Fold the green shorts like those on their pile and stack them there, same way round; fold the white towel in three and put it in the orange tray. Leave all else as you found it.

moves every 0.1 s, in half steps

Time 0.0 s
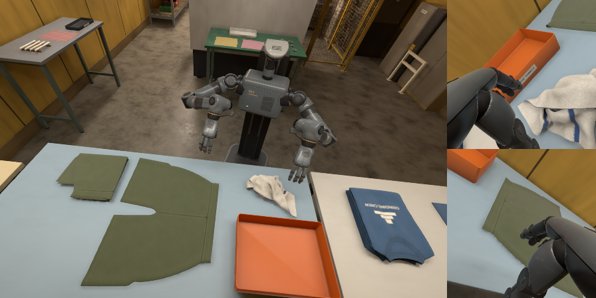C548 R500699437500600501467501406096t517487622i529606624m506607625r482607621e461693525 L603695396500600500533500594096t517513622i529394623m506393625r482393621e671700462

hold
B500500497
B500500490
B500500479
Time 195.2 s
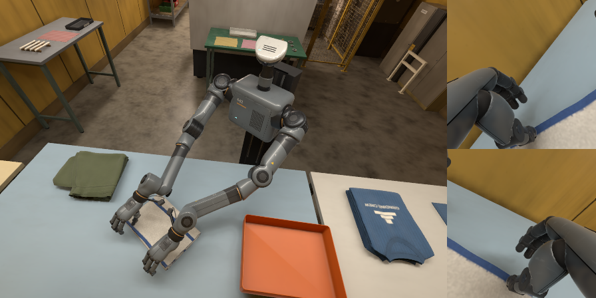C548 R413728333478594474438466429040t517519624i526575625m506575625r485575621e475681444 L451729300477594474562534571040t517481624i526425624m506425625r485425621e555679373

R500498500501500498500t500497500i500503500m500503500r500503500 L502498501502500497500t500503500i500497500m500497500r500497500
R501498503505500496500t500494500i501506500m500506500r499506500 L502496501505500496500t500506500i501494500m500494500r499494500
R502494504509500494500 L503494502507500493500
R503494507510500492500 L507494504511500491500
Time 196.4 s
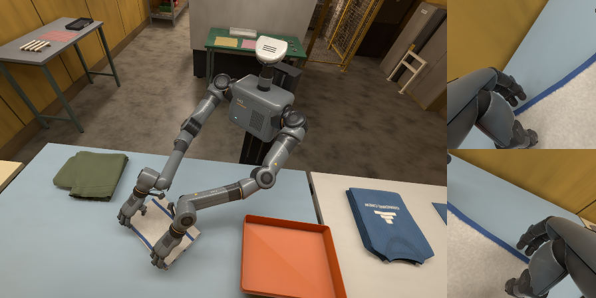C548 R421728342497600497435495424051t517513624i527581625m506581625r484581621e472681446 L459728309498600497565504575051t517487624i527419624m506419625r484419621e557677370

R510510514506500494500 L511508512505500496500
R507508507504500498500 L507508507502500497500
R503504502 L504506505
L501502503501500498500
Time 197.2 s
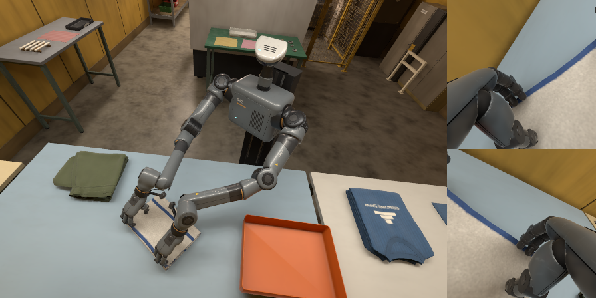C548 R423730345500600500435500424051t517513624i527581625m506581625r484581621e472682447 L461730311500600500566500576051t517487624i527419624m506419625r484419621e558677369

R501510503 L503508502
R502512504 L503512502
R502510504 L502510501
R502510501 L501510503
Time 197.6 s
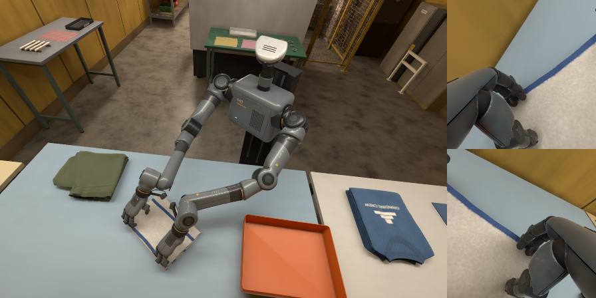C548 R423732345500600500435500424051t517513624i527581625m506581625r484581621e473683447 L462732311500600500566500576051t517487624i527419624m506419625r484419621e559678369

R500510500 L502508501
R500508500 L500510500
R500508500 L500510500
R500512500 L500510500
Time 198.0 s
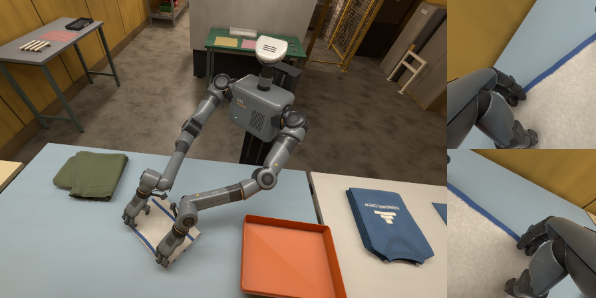C548 R423734345499600500435499424051t517513624i527581625m506581625r484581621e473683447 L462734312500600500566500576051t517487624i527419624m506419625r484419621e558679370

R500500500m500501500 L500500500
Li500500501
Rt500499500
hold
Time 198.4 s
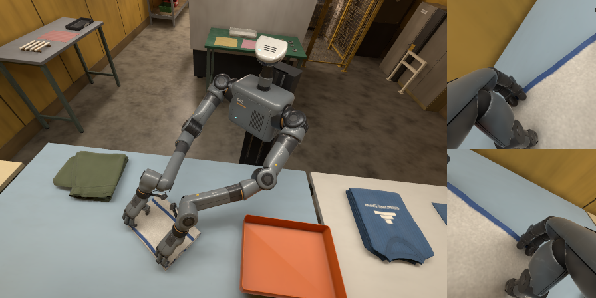C548 R423734345499600500435499424052t517513624i527581625m506581625r484581621e473683447 L462734312500600500566500576052t517487624i527419625m506419625r484419621e559679370

hold
Lm500501500
hold
R500504500 L500504500
L500506500i500500499
R500506500 L500506500t499501500
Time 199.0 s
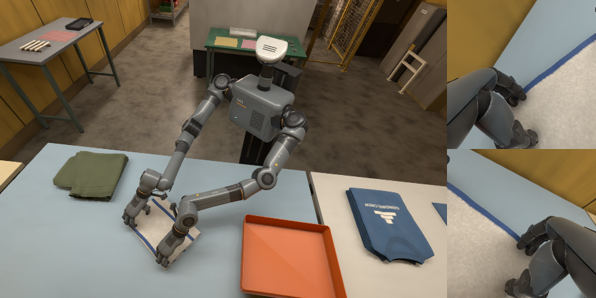C548 R423734345499600500435499424052t517513624i527581625m506581625r484581621e473683447 L462734312500600500566500576051t517487624i527419625m506419625r484419621e558679370

R500508500 L500506500
L500508500
R500508500
Rm500500499 Li500499500
hold
Ri500500501 L500508500
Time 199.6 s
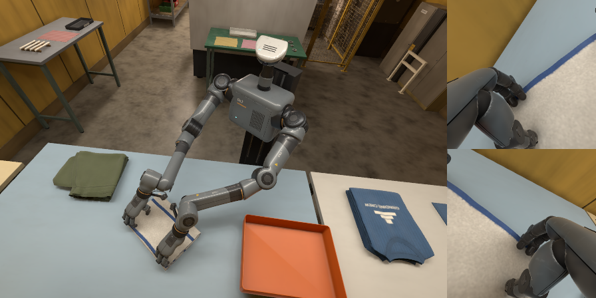C548 R423734345499600500435499424052t517513624i527581625m506581624r484581621e473683447 L462734312500600499565501576052t517488624i527419624m506419624r484419621e558679370

Li500500501
Rt500502500i500498500m500499501r500498500 Lt500498500i500502501m500502500r500502500
R500508500t500505500i500495499m500496501r500495500 Lt500495500i500505500m500505500r500505500
R500510500 L500510500
Rt500505500i500495500m500495500r500495500 L501512498t500495500i500505500m500505500r500505500
Rt500504500i500495500m500495500r500495500 Lt500496500i500505500m500505500r500505500
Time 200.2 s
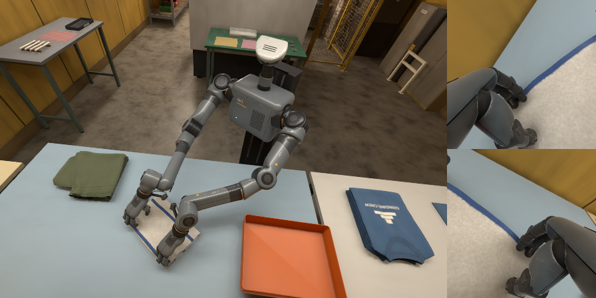C548 R423734345499600499435499424045t517516624i526577625m506577624r485576621e473683447 L462734312500600499566501575045t516485624i526423625m506424624r485424621e558679370

R498512499t500504500m500495500r500495500 Lt500496500m500505500r500505500
Rt500504500i500495500m500495500r500494500 Lt500495500i500505500m500505500r500505500
Rt500505500i500495500m500495500r500494500 Li500505500m500505500r500505500
Ri500495500m500495500r501494500 Lt500495500i500505500m500505500r500505500
